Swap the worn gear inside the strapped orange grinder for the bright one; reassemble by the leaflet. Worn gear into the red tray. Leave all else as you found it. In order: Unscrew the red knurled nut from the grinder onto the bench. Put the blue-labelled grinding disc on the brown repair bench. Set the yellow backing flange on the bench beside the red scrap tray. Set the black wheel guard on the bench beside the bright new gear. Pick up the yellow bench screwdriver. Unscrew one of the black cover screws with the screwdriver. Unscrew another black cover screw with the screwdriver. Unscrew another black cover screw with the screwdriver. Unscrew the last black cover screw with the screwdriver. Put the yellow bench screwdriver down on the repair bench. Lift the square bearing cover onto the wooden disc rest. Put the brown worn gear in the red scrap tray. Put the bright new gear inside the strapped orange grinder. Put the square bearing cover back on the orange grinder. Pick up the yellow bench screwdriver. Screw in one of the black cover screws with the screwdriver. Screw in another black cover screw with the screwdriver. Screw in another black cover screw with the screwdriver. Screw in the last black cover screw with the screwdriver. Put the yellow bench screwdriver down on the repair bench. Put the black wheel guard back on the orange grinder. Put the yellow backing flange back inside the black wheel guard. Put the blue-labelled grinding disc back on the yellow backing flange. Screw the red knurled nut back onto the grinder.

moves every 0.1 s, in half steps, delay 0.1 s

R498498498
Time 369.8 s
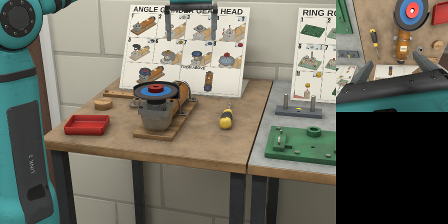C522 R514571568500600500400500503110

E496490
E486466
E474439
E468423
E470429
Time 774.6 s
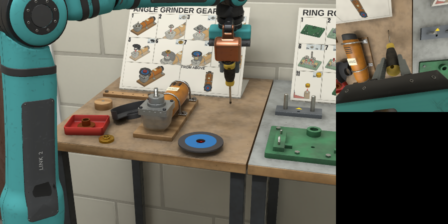C522 R541598567502600510599500483032

R487558435478500504500
R488564441
R489564449492500501500
R490568455
R492570463
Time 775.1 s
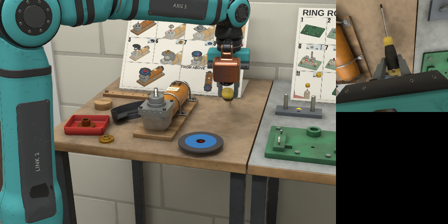C522 R538612556500600501599500483032

R493562471
R495550481
R496540487
R496536490
R496534490
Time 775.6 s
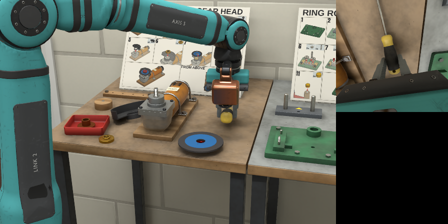C522 R538624551500600500599500483032

R497530492
R497520494
R497514496498500500500
hold
hold
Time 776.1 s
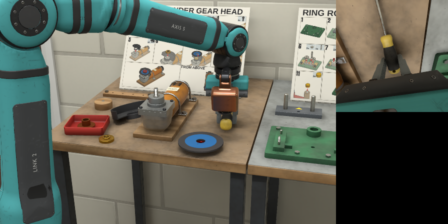C522 R537626551501600500599500483032

R497514496500500500514
R500512498500500500500
hold
R498494498
R498490498
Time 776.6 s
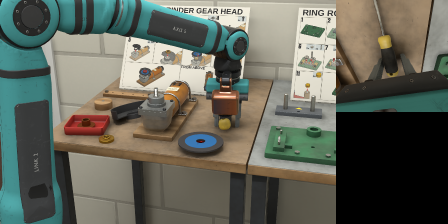C522 R538628551500600500599500483046

R498468498
R498438498500498500500
R490406500500492502500
R476388504500480502497
R446394516501452506500
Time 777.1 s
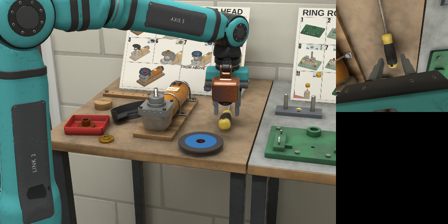C522 R536615551500600500599500488043

R415412526499424508497
R391430533498404510500
R383438535497394512497
R381444534495390511500
R380450534493388512497
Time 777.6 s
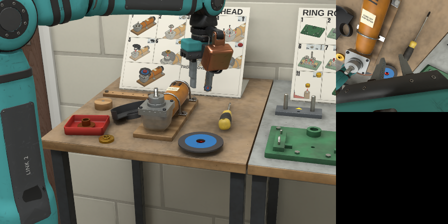C522 R515599558494600496584507553037

R379462535491388511500
R377478535489388509497
R379496534489386506500
R379512534489386504497
R383528535488386502500
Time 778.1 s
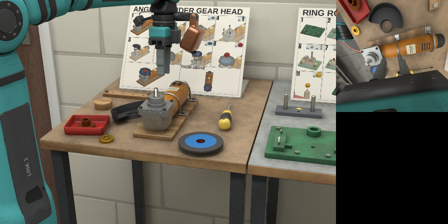C522 R489595566498598483515517597028

R386542537488388502497
R387552538488390500500
R391554536490394498497
R407546531493408495500
R426536524495428497497
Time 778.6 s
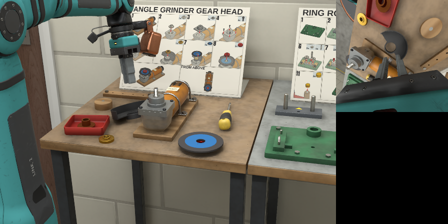C522 R466605574516596479441527576022

R455522516497456498500
R479510507500480500497
hold
R499500498
R499500498500500500500
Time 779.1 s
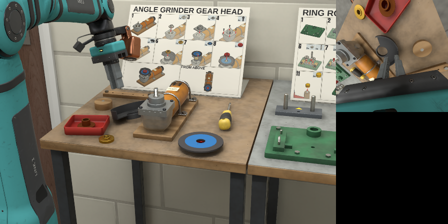C522 R460608576521596482427528563016

R497504500
R492524507
R486550512500500500497
R492576509500500500497
R502584499
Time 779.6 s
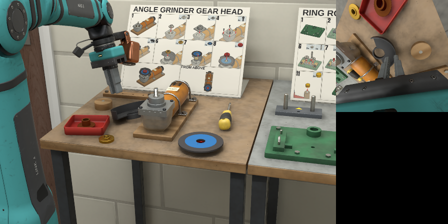C522 R458615578521596481427528562013

R508574491
R509554489
R505530493
hold
hold
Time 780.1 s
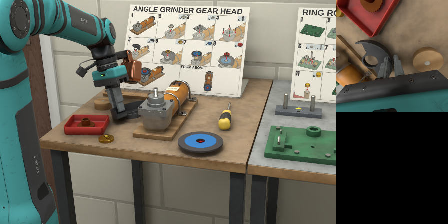C522 R460627577521596481427528563013

hold
R500496497500500500487
hold
hold
R500498500
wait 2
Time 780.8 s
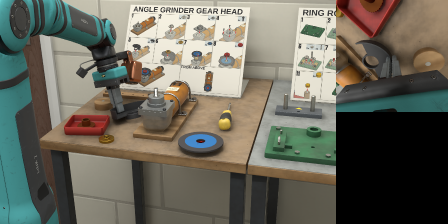C522 R460627577521596481427528563004

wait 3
R502498499
hold
hold
R499472498
R497442500
R496404501
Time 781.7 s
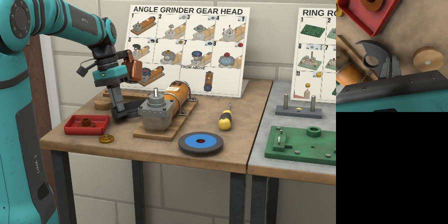C522 R460623577521596481427528563004

R497384500500504500500
R509376492503516503500
R527378482504530507500
R548388467505546512500
R565402457507558513500
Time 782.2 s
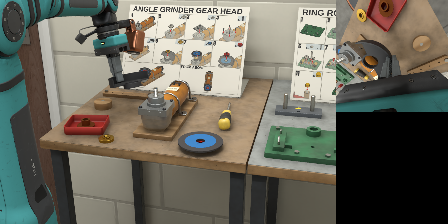C522 R464598575514597481437524574004

R574426450510568513500
R581448447512574514500
R585466447514576512500
R589476448515578511500
R590480449517578507500
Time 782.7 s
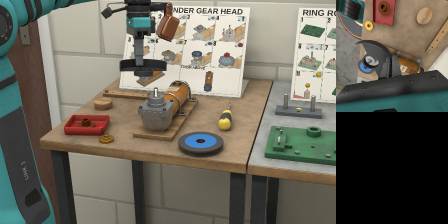C522 R481587564494599489484510598004

R587486452517576505500
R572508459516562503500
R552532468510546501500
R528546483506526501500
R508546492
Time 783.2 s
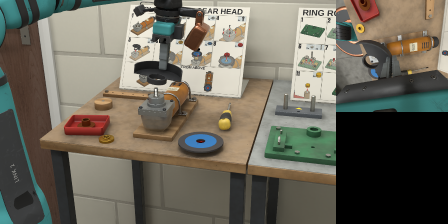C522 R496590556489599503527500596004

R498540499
R495536497
R494524500
R492510500
R490500501
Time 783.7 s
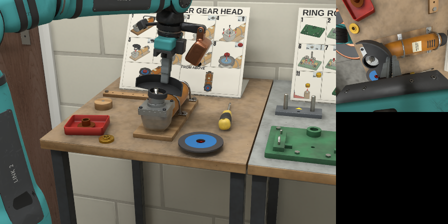C522 R495597556489599503528500596004

R490500501499500498500
R492500500498500492500
R492500500496500485500
R494498502497502482500
R494498502497502482500
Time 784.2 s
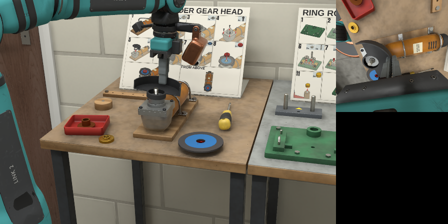C522 R494598557497600500527501596004

R498500499498502486500
R501502498497502490500
hold
hold
hold
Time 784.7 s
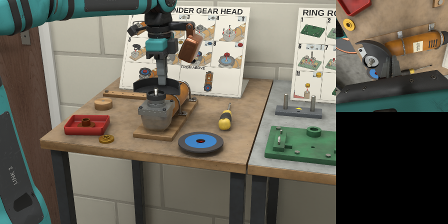C522 R494599557503600499528500596004

R500500500502500499500
R500506500
R501512502
R501514502
R501510502
hold
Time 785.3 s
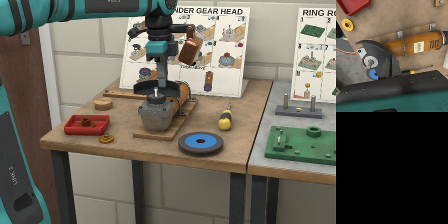C522 R494601557503600498528501596004

hold
hold
R501500502504498499516
hold
hold
hold
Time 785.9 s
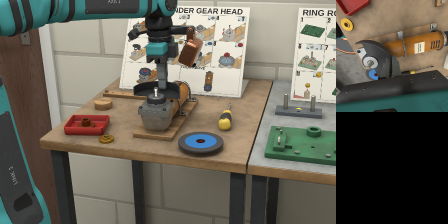C522 R494601557503600499528501596004

hold
hold
R499494496
R497472497
R493450496502496499500
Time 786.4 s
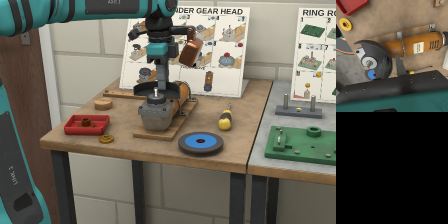C522 R494601557503600500527499596020

R474436482500472500500
R452442468500444500536
R431464452500416502500
R418488446500402502500
R414504442498396502500
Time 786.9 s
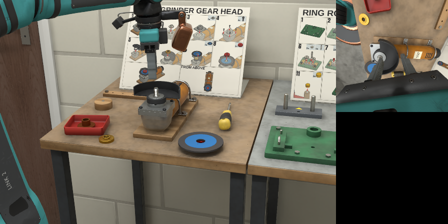C522 R484591550503600501484499599056

R414512442498394502500
R414518440497392503500
R416526441498394504500
R418544443498398503500
R423560446499404501500
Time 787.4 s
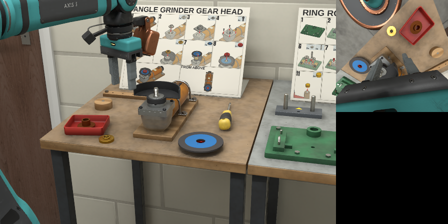C522 R465596538501600500418500557056

R438564456498422501500
R454556467499442503500
R476534481501468502500
R490516492
hold
